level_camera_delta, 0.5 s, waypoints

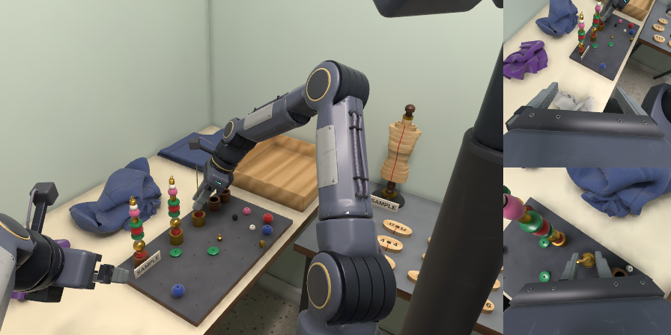R -124 619 869, -50 86 -6, -11 0 99, 30. L -244 461 452, 9 76 65, 99 0 -14, 110. Camera 1489, 2 51 86, 100 -3 0

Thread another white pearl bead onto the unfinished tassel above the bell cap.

R514497502500500500498 L500500500
